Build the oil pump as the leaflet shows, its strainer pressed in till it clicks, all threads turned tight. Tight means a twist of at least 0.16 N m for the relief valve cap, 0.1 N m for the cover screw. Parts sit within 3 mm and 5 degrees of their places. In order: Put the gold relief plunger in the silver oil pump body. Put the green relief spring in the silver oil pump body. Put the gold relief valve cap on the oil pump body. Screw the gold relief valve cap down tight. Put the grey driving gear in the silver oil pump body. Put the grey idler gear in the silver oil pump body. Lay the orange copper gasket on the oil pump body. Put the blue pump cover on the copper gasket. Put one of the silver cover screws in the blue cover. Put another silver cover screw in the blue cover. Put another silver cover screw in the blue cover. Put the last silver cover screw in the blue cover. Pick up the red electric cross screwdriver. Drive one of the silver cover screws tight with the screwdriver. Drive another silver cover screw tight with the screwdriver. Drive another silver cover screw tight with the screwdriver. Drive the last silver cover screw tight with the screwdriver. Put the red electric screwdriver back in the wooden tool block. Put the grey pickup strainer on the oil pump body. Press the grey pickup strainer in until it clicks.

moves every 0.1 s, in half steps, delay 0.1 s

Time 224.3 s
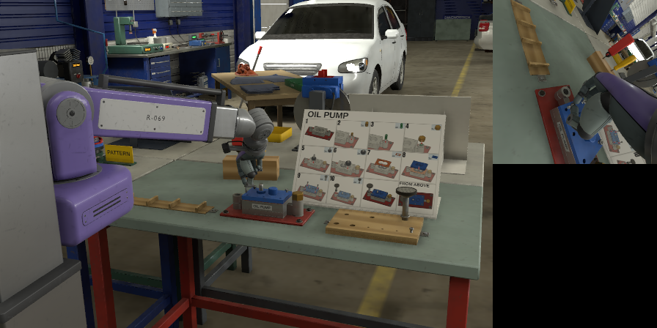C515 R498615623506600502473500596000t517537604i520556604m507533573r492529566l483531559e487559580

Rr500500502l501500504
Rm500500503
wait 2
Rm500501501r499500500l500501502
hold
R501500498
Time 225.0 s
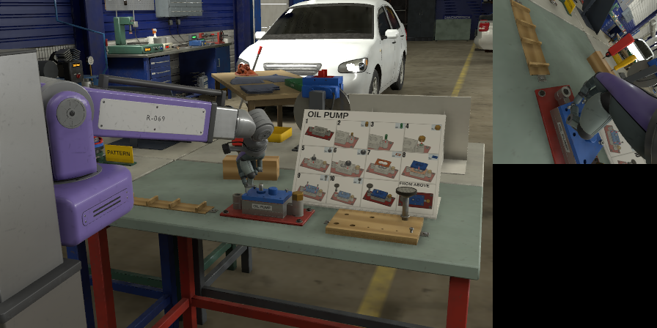C515 R498615623506600502473500596000t517537604i519556604m507533578r492530570l482531563e487559580

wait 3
R502502497497500501500
R502504497493500500500
R502508497
R501510498
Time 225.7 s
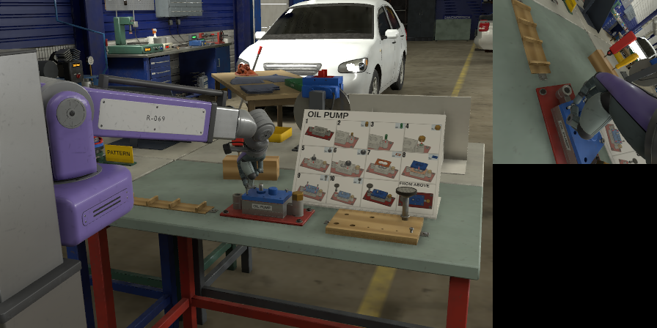C515 R498616622506600499473502596000t517537604i519556604m507534578r491530570l482531563e488559581

R500512500
R500512500
R500508500
hold
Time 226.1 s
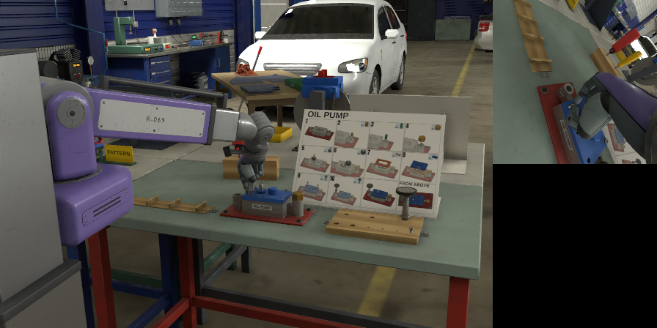C515 R498618622506600499474503596000t517537604i519556604m507534578r491530570l482531563e488561581

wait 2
Rt500501499i500498499
R498500499t499500500i500501500r500500499l499500500
Rt500499500r500500501l499500500
Rr500500501l501500500
Rt500497500i499504501m500500502r500500502l501500502
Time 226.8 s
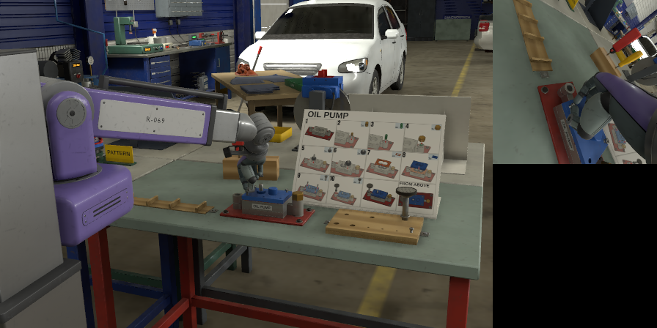C515 R498618622506600499474503596000t517537604i519556604m507534578r491530570l481531563e488561581

Rt500494500i499507501m500501503r500501503l501501502
Rt500491501i498509501r500501503l500501502
Rt500493500i499508501m500501503r500501503l500501502
Rm500501503r500501503l500501503
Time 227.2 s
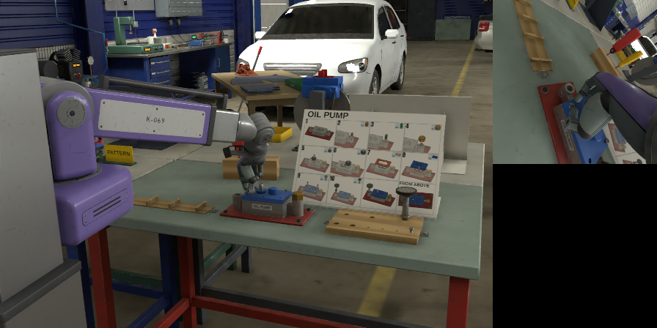C515 R498618622506600499474503596002t517531604i518563605m507535580r492530574l482532565e488561581

R501500498r500501503l500501505
R515496486501502498500t500501500i500499500m499501503
R540488467505508493500i500499500m499501503r500500502l500500503
R565486443510516490500
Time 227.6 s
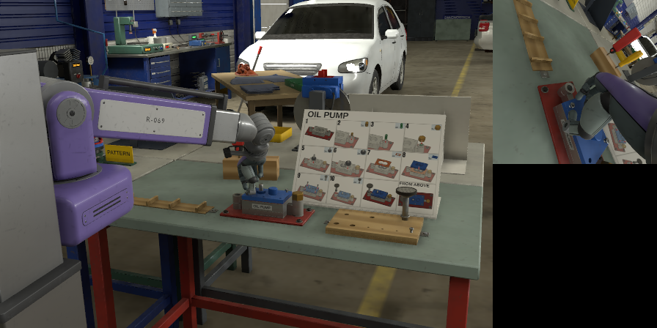C515 R499618622506600499474503596009t517528604i518567605m507536583r492531577l482532569e488561581

R582494430512520486500m500501502
R590504421513520485500
R593510420513520485500m500500501
R593510420514522483500
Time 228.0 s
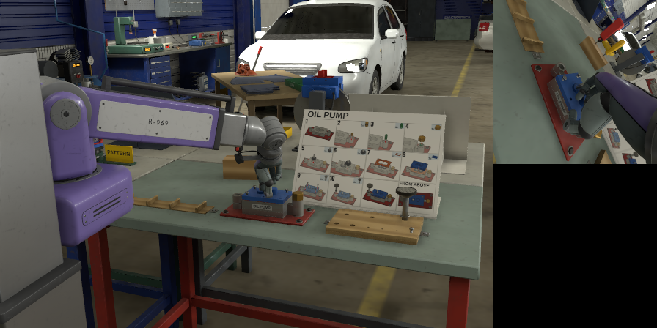C515 R513617610514599505485497599008t517529604i518567605m506536586r492531579l482532570e494562568

R591512419512522482500
R591510419512522482500
R592510422511522483500
R593510423511522483500
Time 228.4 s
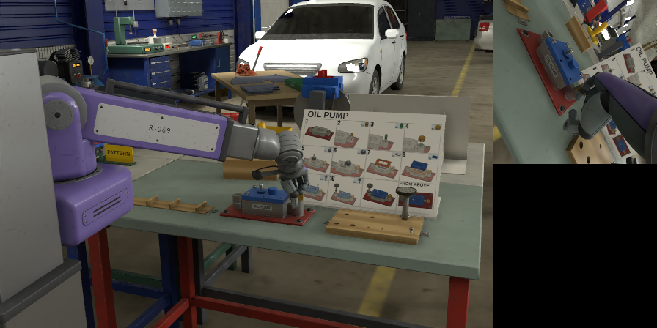C515 R531619595525596511498489599007t517529604i518567605m506536586r492531579l482532570e501566553

R595512424510522485500
R597510428509522487500
R600510435508524488500
R605508441504524491500
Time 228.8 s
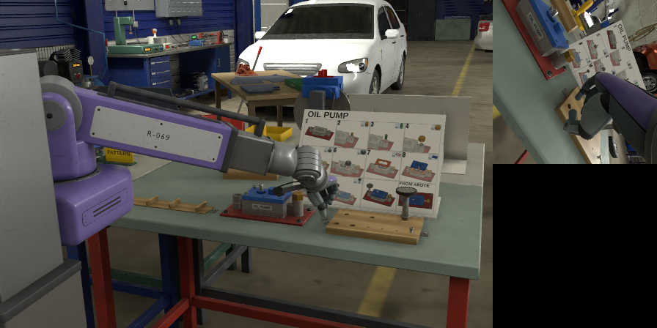C515 R550621581535593514510482598007t517529604i518567605m506536586r492531579l482532570e510571540

R608506448502524494500
R614502461497524501500
R618500476493526507500
R621498493485526514500
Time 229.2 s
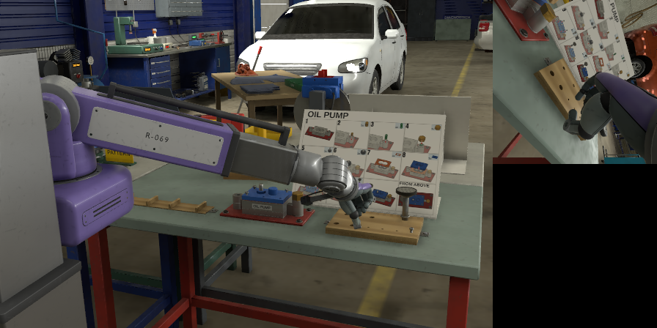C515 R571623571540591510525479595007t517529604i518567605m506536586r492531579l482532570e523574534

R624496510481526521500
R614502517481522521500
R594514518483518518500
R561518513487512513500
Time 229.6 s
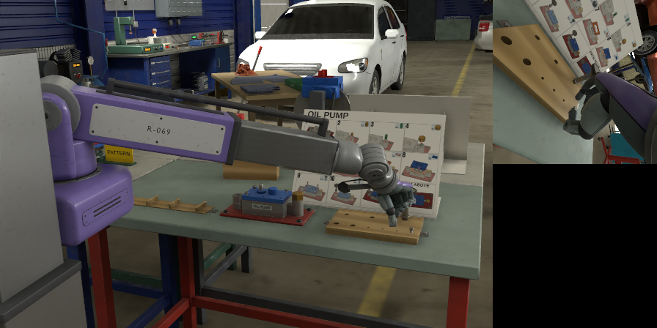C515 R593623570529595495541493591007t517529604i518567605m506536586r492531579l482532570e546570541

R530514509
R508506503
hold
hold
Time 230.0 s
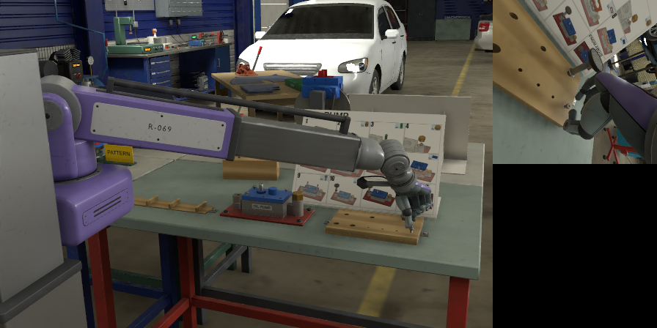C515 R601626572523597487546501589007t517529604i518567605m506536586r492531579l482532570e556571546

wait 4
R497498501
hold
hold
hold
R500514500502502501500t500502500i500498500
R500526500t500505500i500495499
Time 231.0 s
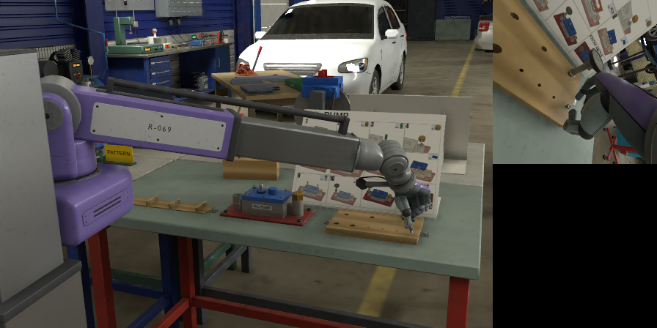C515 R601627572523596487546500589007t517529604i518567605m506536586r492531579l482532570e556571546

R500524500
Ri501495499
Rt500502500i501495499
Ri501495499
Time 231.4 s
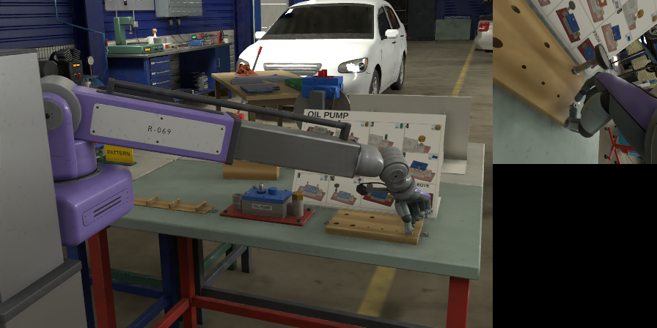C515 R601630572523597488547500588001t517533604i518562604m506536586r492531579l482532570e556575546

Rt500502500i500495499
Rt500503500i500496499
Rt500504500i500496499
Rt500500499i500499499r500500499
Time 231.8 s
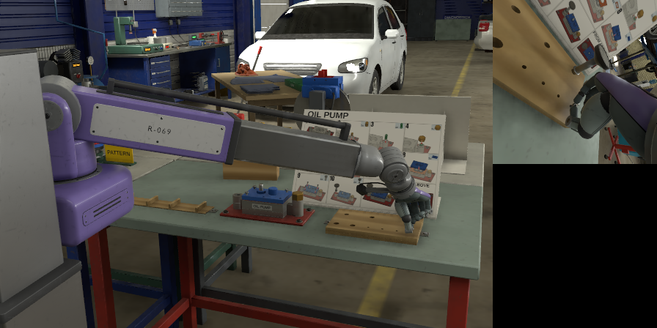C515 R601630572523597488547500588000t517535605i519556603m506536586r492531579l482532570e556575546

Rt501502497i501497498m500499497r500499496l501500498
Rm500498496l502499496
Rt501504498i501496498m500498496r500499496
R496490502t500502499i500497499m500498496r500499496l501499496
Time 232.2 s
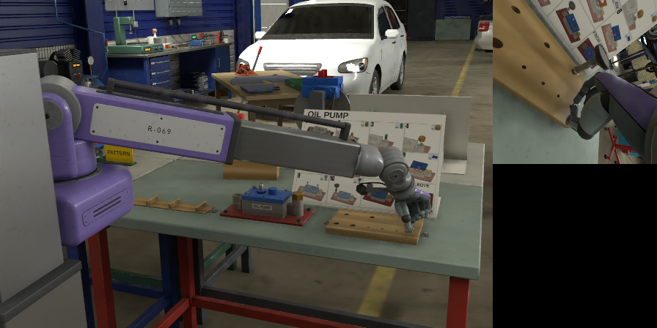C515 R601630572523597488547500588000t518536603i520555603m506535584r492531576l482532568e556574546

R492474504i500498499m501498496r500499496
R471462514502496501500m500499496r500499496l500500498
R439462529502490504500r500500496
R409468545501486506500
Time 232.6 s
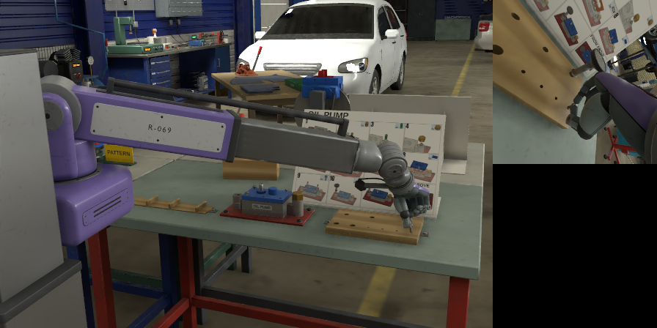C515 R599627573523597488546500589000t518537604i519556603m507533579r492530572l483531564e555571547

R394474553500484507500
R389476557502484508500
R389478557503482509500
R390478556503482509500i501496498l501500500
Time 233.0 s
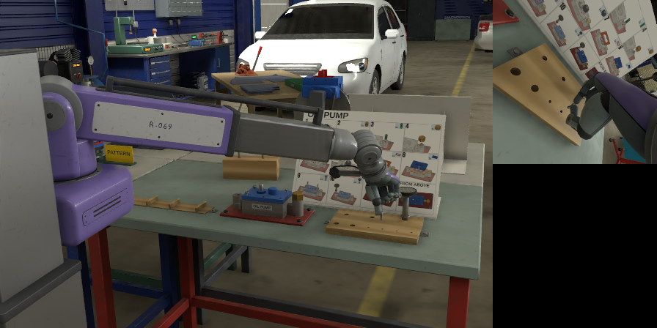C515 R581622582520598491538501593000t518537604i519556603m506533578r492530571l483531563e541566552

R389478557503482509500t500503499m500500498r500500497l501500499
R390476556503484509500t500503498i501495497m501500497r500500496
R390478556503482509500m501500497l501500498
R389478557503482509500m500500497r500500496l501500498
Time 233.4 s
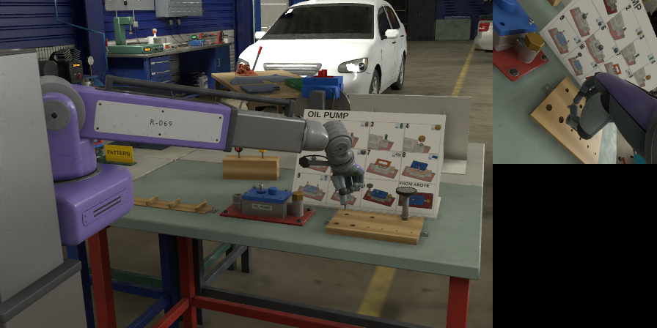C515 R560618593515599495527501596000t518537604i520555603m506533577r492530569l483531562e526562559

R389478557503482509500
R389478557503484509500t500504497m500500498r499500497
R390480556503484509500
R399490550502484508500
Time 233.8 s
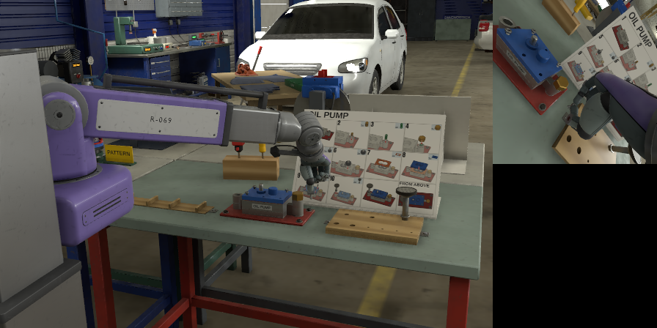C515 R539614604511599498516501599000t518537605i520555603m507533574r492530567l483531559e511558566

R415504544502486508500
R441514530501490506500
R470514516i500496498
Rt499502498i500497499m500500501r500500499l501500502
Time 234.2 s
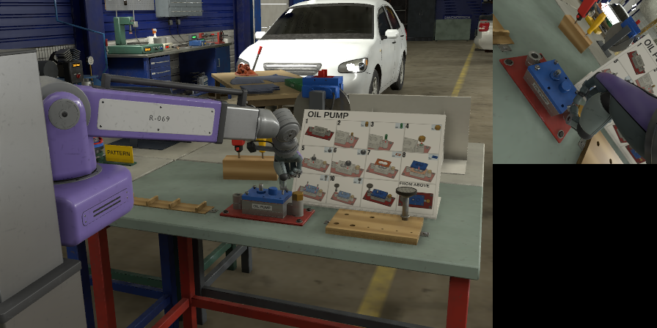C515 R522614612506600499507501600000t518537605i520555603m507533573r492530566l483531559e500558571

R500502500m500500503r500500501l501500503
R501500498m500500504r500500502
Rl501500503
hold
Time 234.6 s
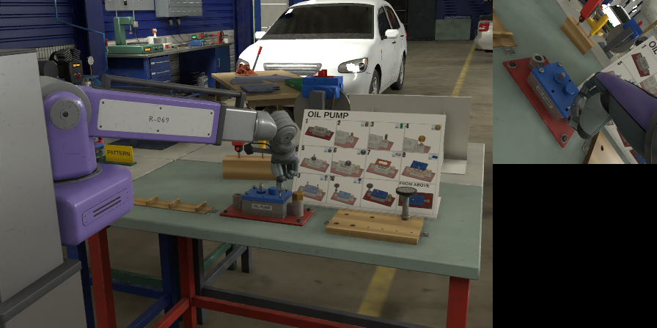C515 R521615613506600499506500600000t517537604i519556604m507533576r492529568l483531561e499559572

hold
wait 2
R501500498
hold
hold
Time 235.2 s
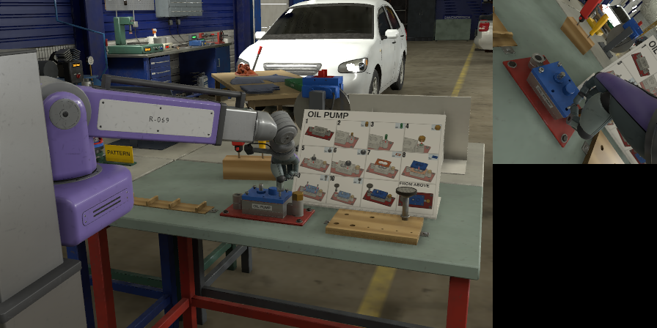C515 R521615612506600499506500600000t517537604i519556604m507533577r492530569l483530562e499559572

hold
R498500499498500496500
R498504499496500495500
R498508499496500495500
R498510499
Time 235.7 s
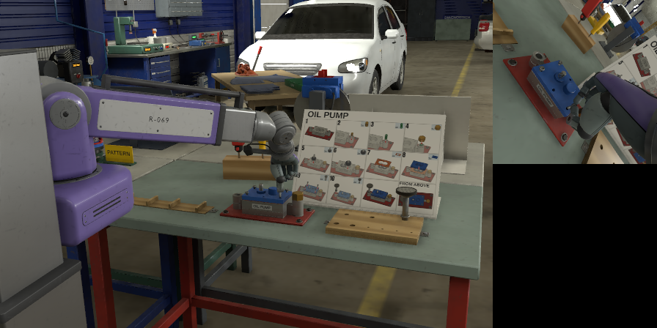C515 R521616612508600498506502600000t517537604i519556604m507533577r492530569l483530562e499559572

R498512499
R498512499
R500508500
hold
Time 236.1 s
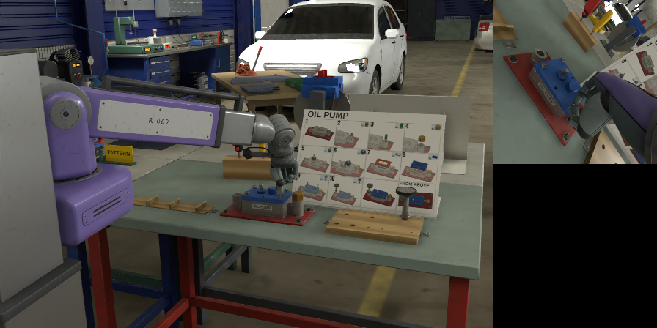C515 R521618612509600497506502600000t517537604i519556604m507533577r492530569l483530562e498561572

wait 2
R498500499t500501499i500498499r499500500l500500501
Rt499500500i500501500r500500501l500500501
Rt500499500r500500499l501500500
R500500500r500500499l501500500
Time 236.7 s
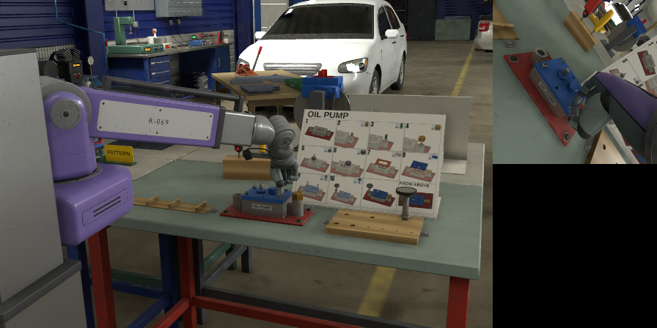C515 R521618612509600497506502600000t517537604i519556604m507533577r492530570l482530562e498562572

Rt500497500i499504501m500501503r500500501l500500502
Rt500494500i499507501m500501505r500501503l500501505
Rt501491501i499509501m499502507r499501506l500501505
Rt500493500i499508501m499502506l500501505
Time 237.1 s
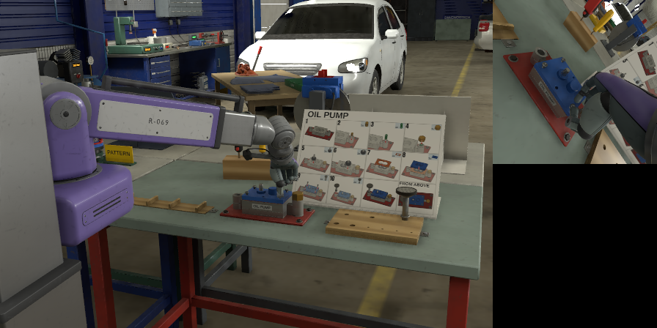C515 R521618612509600497506502600000t517533604i518561605m507534581r492530572l482531565e498562572

Rm499501503l500502505
R501496498t500500499m500501503r500501502l500501502
R501472498l500501502
R500440500l500501502
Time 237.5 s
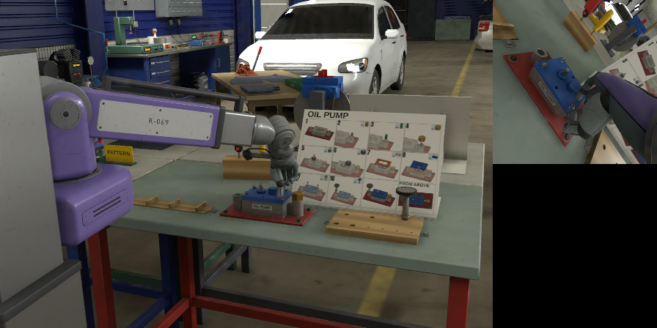C515 R521618612509600497506502600009t517528604i518567606m506536586r491531577l482532569e498562572

R498442499
R498466499
hold
hold
